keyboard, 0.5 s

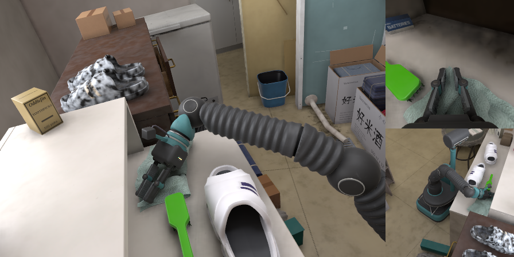R -205 470 462, -59 47 -66, -75 0 66, 17. Camera 1335, -11 55 83, 98 19 0

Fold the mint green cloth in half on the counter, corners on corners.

> d1 r15 w3 z21
